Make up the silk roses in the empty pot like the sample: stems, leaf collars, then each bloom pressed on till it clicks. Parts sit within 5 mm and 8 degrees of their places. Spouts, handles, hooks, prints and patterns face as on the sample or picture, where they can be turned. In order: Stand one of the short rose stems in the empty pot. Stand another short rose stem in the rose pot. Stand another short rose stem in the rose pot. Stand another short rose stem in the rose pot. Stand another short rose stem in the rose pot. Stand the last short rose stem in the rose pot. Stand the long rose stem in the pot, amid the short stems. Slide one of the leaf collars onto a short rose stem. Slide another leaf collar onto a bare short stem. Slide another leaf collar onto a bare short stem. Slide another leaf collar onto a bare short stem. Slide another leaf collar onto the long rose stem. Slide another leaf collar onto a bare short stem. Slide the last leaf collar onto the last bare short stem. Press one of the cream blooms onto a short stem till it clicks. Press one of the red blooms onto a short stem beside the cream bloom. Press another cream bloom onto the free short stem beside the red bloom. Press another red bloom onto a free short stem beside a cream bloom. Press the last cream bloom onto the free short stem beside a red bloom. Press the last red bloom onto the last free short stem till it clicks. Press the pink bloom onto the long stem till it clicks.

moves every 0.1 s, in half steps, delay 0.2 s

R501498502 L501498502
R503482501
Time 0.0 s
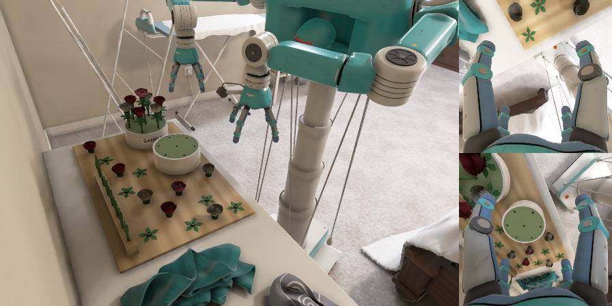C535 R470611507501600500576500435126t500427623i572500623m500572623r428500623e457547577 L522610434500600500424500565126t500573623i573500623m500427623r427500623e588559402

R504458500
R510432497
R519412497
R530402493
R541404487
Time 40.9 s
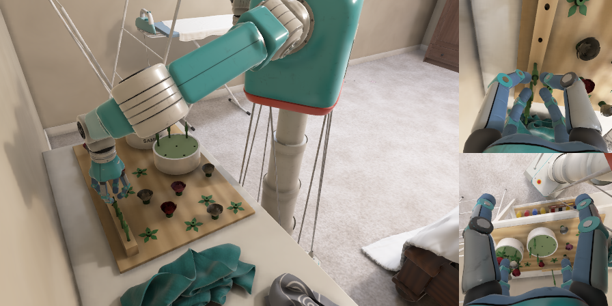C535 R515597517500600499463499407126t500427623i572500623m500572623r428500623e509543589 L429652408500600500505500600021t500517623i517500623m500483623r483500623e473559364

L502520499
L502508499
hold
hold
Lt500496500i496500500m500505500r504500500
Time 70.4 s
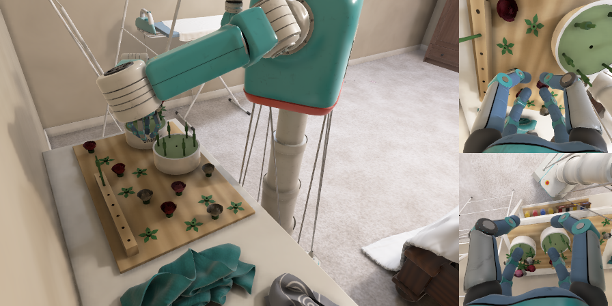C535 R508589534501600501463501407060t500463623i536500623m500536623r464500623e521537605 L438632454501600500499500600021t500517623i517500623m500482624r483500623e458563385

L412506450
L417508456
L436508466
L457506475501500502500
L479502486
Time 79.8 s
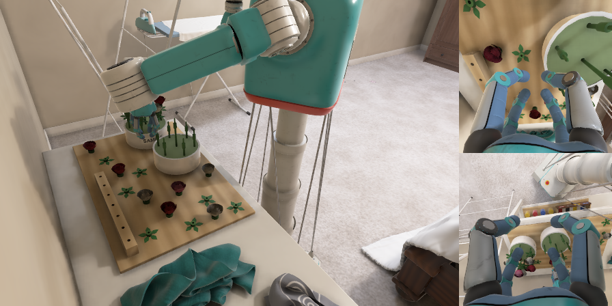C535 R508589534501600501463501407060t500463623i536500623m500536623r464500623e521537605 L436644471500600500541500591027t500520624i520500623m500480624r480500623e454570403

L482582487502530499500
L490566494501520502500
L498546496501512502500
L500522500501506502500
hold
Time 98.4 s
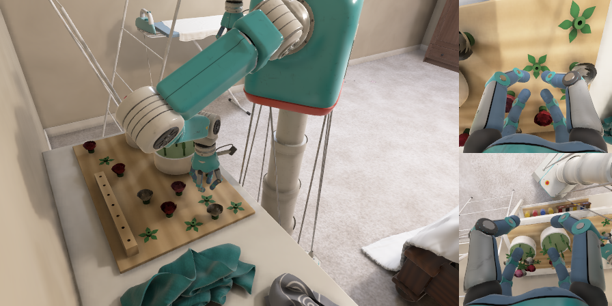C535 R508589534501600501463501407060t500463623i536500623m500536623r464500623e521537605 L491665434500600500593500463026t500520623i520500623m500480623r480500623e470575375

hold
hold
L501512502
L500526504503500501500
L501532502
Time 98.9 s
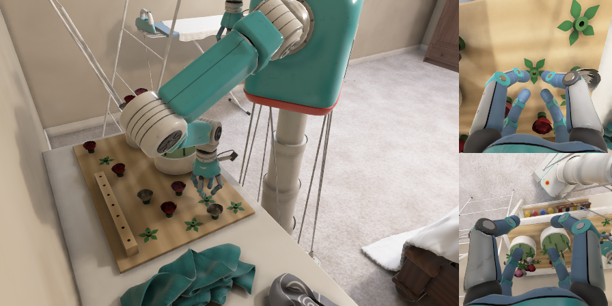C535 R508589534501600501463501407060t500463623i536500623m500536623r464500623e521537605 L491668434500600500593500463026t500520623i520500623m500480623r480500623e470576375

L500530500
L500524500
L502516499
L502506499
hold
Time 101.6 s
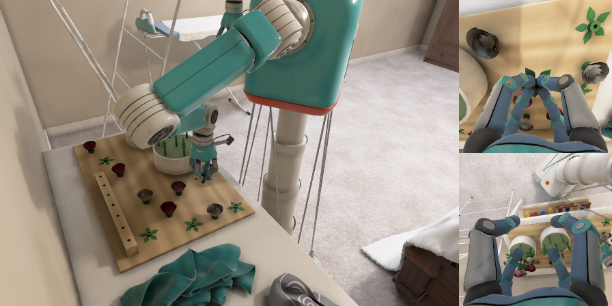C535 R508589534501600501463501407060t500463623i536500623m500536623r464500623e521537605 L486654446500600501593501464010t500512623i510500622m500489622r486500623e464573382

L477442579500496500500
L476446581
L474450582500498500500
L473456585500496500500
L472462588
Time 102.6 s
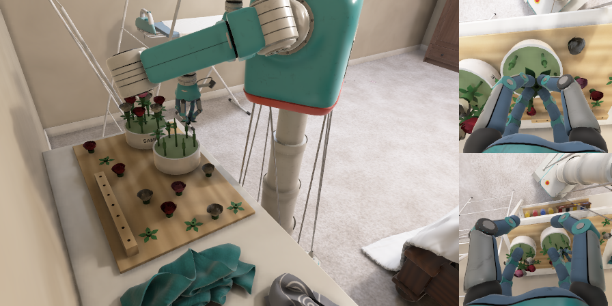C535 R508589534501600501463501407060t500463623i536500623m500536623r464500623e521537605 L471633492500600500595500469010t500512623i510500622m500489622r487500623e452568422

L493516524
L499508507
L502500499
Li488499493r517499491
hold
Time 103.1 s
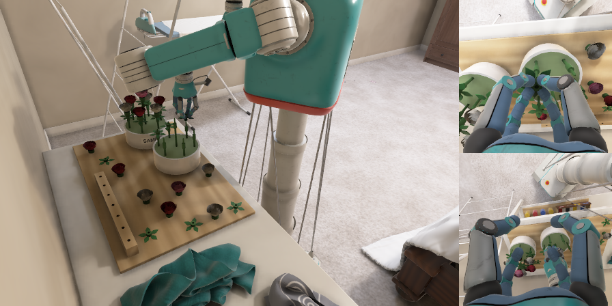C535 R508589534501600501463501407060t500463623i536500623m500536623r464500623e521537605 L469636499501600501595500470010t500512623i510500622m500489622r487500623e453570428

L500502500498500501500
L499510498
L499514498498500501500
L502514499
L502514499
L502514499
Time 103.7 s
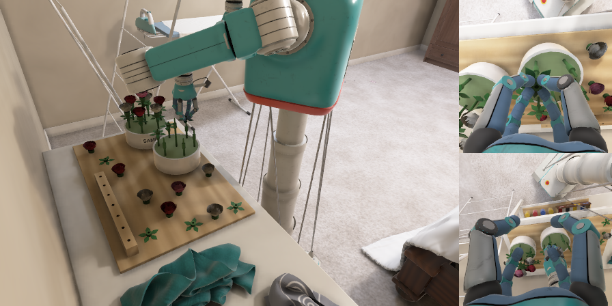C535 R508589534501600501463501407060t500463623i536500623m500536623r464500623e521537605 L469639499500600500595500470010t500512623i510500622m500489622r487500623e453571429

L502510499
hold
hold
Li488499494m501514493r517499491
hold
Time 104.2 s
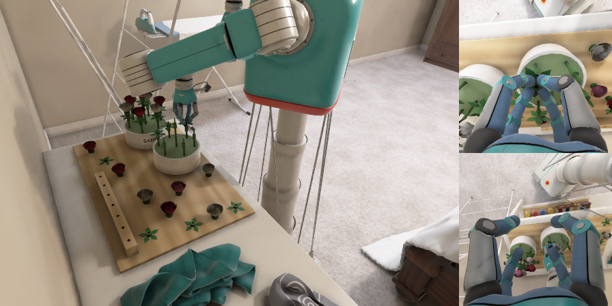C535 R508589534501600501463501407060t500463623i536500623m500536623r464500623e521537605 L469642498500600500595500470010t500512623i510500622m500489622r487500623e454572429

L502502499
L502510499
L502514499i487499493m501515492r516499491
L500514500
L502508499t500494497i493499497m501508496r508499496
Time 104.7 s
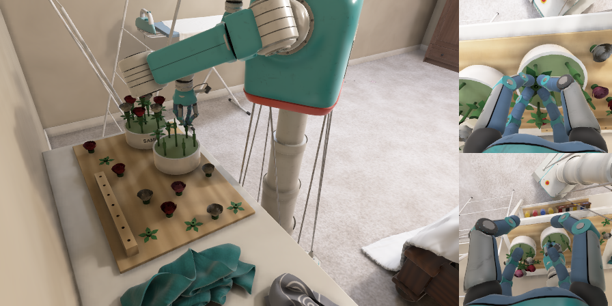C535 R508589534501600501463501407060t500463623i536500623m500536623r464500623e521537605 L469644499500600500595500470010t500512623i511500623m500488623r487500622e454573429

L502502499t500499500i499500500m500500501r501500500
Lt500502500i501500500m500498500r499500500
Lt500503500i503500500m500497500r498500500
L502500499t500504499i504500499m500496499r497500499
Lt500505500i507500500m500494500r494500500
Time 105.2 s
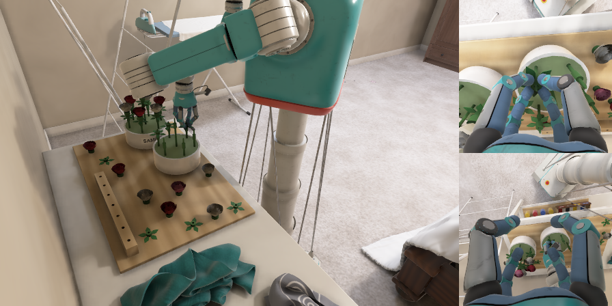C535 R508589534501600501463501407060t500463623i536500623m500536623r464500623e521537605 L469645499500600500595500470014t500514623i513500623m500486623r485500623e455574429

Lt500505500i508500500m500493500r493500500
Lt500505501i505500501m500493501r495500501
Lt500504501i504500501m500494501r496500501
Lm500497501
L500494500m500501500
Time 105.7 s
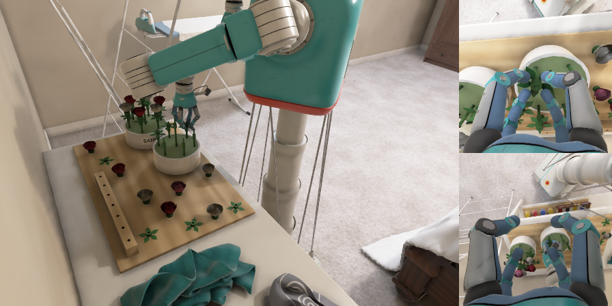C535 R508589534501600501463501407060t500463623i536500623m500536623r464500623e521537605 L469645499500600500595500470028t500521623i519500623m500479623r480500623e455574429

L500488500
L501470497500498500500t500499500r501500500
L503450494i499500500
L506436478500496500500
L509430454500494500500t500499500r501500500
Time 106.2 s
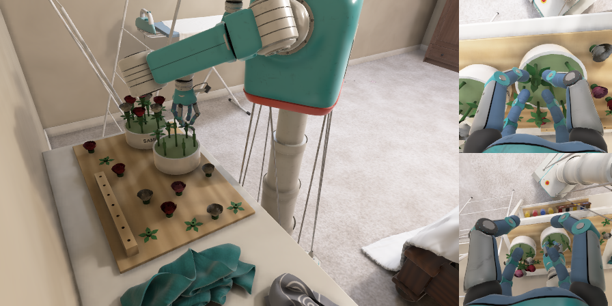C535 R508589534501600501463501407060t500463623i536500623m500536623r464500623e521537605 L469640498500600500596500471028t500521623i521500623m500479623r479500623e453571428

L511446428500494500500
L512472409500494500500
L517498400500494500500
L517516402500492500500
L516528403499492498500
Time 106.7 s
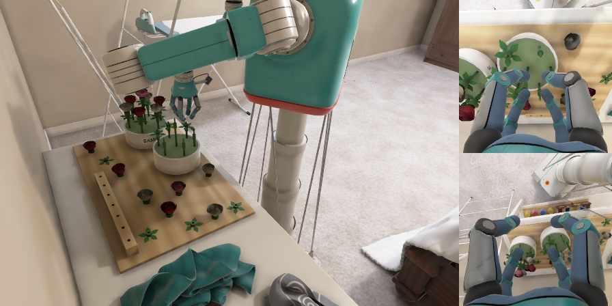C535 R508589534501600501463501407060t500463623i536500623m500536623r464500623e521537605 L472630478500600500597500476027t500520623i520500623m500479623r479500623e451564409

L515534406499492498500
L516538407500492500500
L516542407500490500500
L515544410500490500500
L514546413500492500500
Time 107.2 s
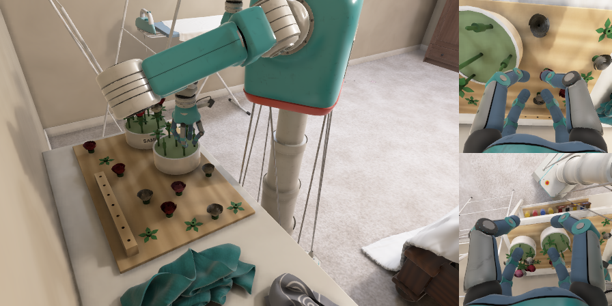C535 R508589534501600501463501407060t500463623i536500623m500536623r464500623e521537605 L475640452501600500599499485027t500520623i520500623m500479623r479500623e459565384

L513548411500492500500
L512550414501492502500
L512550414499492503500
L514552413498494501500
L513550415500494500500
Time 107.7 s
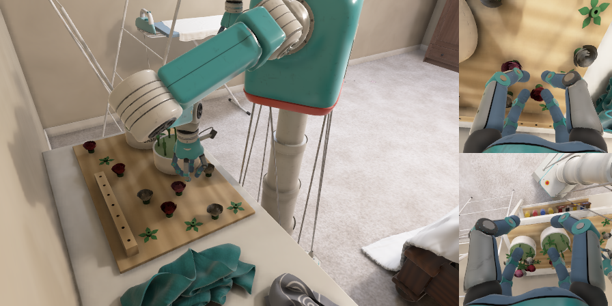C535 R508589534501600501463501407060t500463623i536500623m500536623r464500623e521537605 L479654429500600500600500492027t500520623i520500623m500479623r479500623e472563366

L511548419500494500500
L510540433500496500500
L509528450500496500500
L506516469
hold
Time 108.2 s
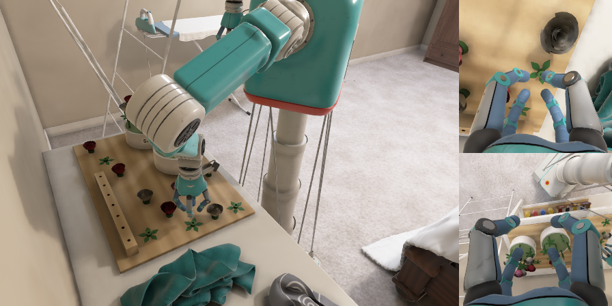C535 R508589534501600501463501407060t500463623i536500623m500536623r464500623e521537605 L482666409500600500600500497027t500520623i520500623m500479623r479500623e481560358

hold
hold
L500498500
L500500500
L501512502
L502524504
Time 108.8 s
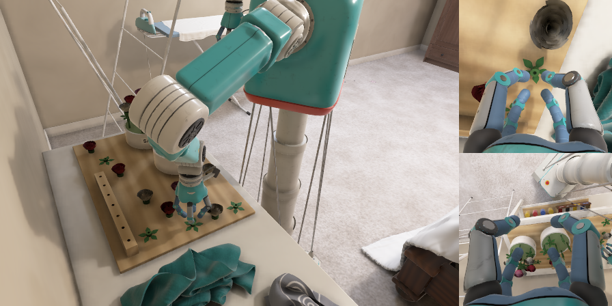C535 R508589534501600501463501407060t500463623i536500623m500536623r464500623e521537605 L482667408500600500600500498027t500520623i520500623m500479623r479500623e481560357

L502532504
L501532502
L500524500
L502514499
L502506499
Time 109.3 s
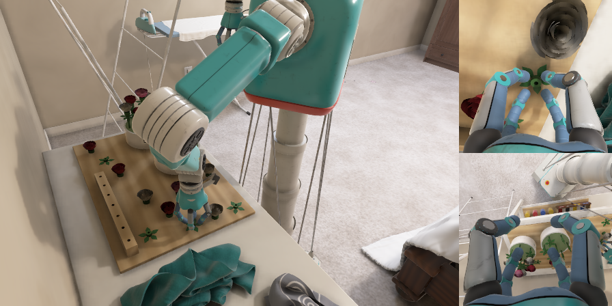C535 R508589534501600501463501407060t500463623i536500623m500536623r464500623e521537605 L482675409500600500600500498027t500520623i520500623m500479623r479500623e481567360

Li501500500
Lt500496500i496500500m500504500r504500500
Lt500495500m500505500r505500500
Li496500500r505500500
Lt500495500i496500500m500505500r501500499
Lt500495500i496500500m500505500r500500499
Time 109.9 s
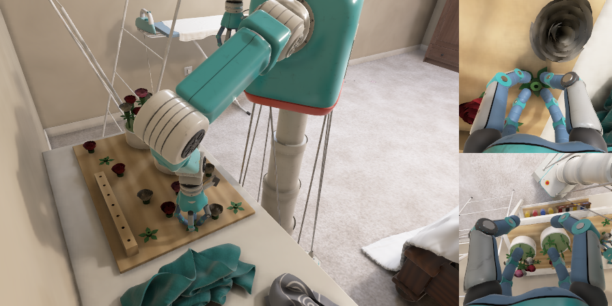C535 R508589534501600501463501407060t500463623i536500623m500536623r464500623e521537605 L482676409500600500600500498020t500516623i517500623m500483623r481500624e481567360

Lt500499500i496500500
Lt500502500i496500500m500505500
Li495500500m500499500
Lt500496498i496500498m500504498r505500498
Lt500491496i491500494m500510494r511500495
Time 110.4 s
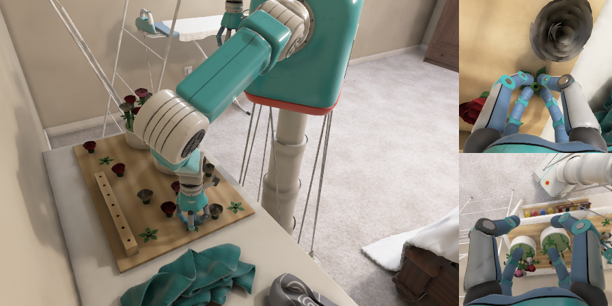C535 R508589534501600501463501407060t500463623i536500623m500536623r464500623e521537605 L482676409500600500600500498013t500514623i512500623m500488623r482500623e481567360

Lt500487494i487500491m500516491r516500492
Li487500492
L500498500t500490495
L500494500i489500494
L501484502
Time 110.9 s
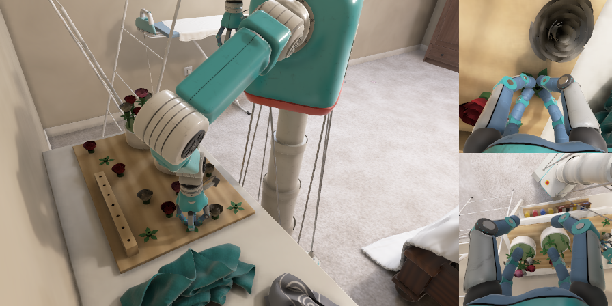C535 R508589534501600501463501407060t500463623i536500623m500536623r464500623e521537605 L482676409500600500600500498009t500511622i508500621m500489622r484500622e481568360

L501464511
L499448523501502502500e487472500
L498436547
L496432568500504500500
L495436580499504498500
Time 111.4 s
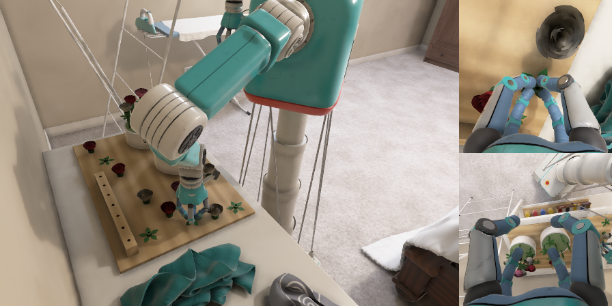C535 R508589534500600501463501407060t500463623i536500623m500536623r464500623e521537605 L482668412499600501600501497008t500511622i508500621m500489622r484500622e479563360

L496442584500506500500
L497446588500506500500
L497448590502506499500i490499494r515499492
L495452591500506500500
L494456594500504500500
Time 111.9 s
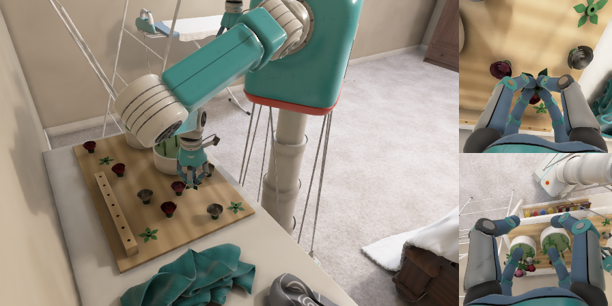C535 R508589534501600501463501407060t500463623i536500623m500536623r464500623e521537605 L480651435500600501600500492008t500511622i508500621m500489622r484500622e468566372

L495460596500504500500
L497462595500506500500
L495466596500506500500i491499495r515499492
L495470596500504500500
L494476594500504500500
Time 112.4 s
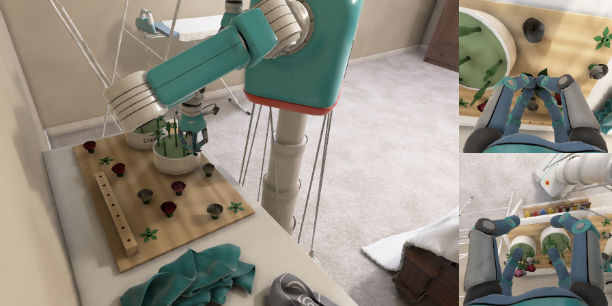C535 R508589534501600501463501407060t500463623i536500623m500536623r464500623e521537605 L479640461500600501599500486008t500511622i508500621m500489622r484500622e457571395

L496482589
L497492570503502501500
L498498547503502501500
L501500522i491499495r515499492
L501498506i491499495r515499492
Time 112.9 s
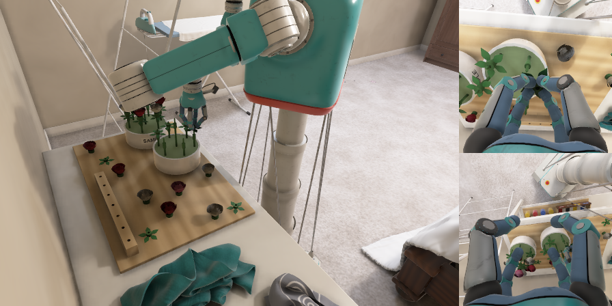C535 R508589534501600501463501407060t500463623i536500623m500536623r464500623e521537605 L477637483500600501599500484008t500511622i508500621m500489622r484500622e454573415

Li491499495r515499492
Li491498495r515499492
Lt500489494i491498495r515498492
Li491498495r515498492
Li491498495r515498492
Li492498496r516498492
Li492498496r516498492
Li492498496r516498492
Li491498495r515498492
L502498499i491498495r515498492
